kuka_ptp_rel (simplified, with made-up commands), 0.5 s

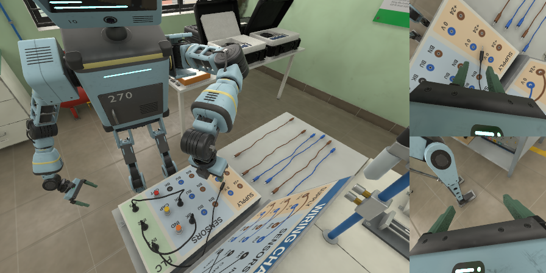R joints -6 31 -12 46 121 -53 34, 75 -374 481, 27 63 -73, 90 -44 -5, 110. L joints 126 14 -120 75 103 -87 -2, 556 156 968, -5 33 -94, 84 52 14, 40. Torso joints 454. Base. Camera 873 -62 1512, -64 35 -69, 46 89 3

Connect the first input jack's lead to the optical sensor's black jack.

R: PTP_REL {A1 -0.31, A2 0.15, A3 0.08, A4 0.70, A5 0.02, A6 0.22, A7 0.23}
L: PTP_REL {A1 -10.61, A2 -12.90, A3 -7.25, A4 -28.18, A5 1.05, A6 -15.65, A7 -20.99}
SET_torso({t1 -1.0})
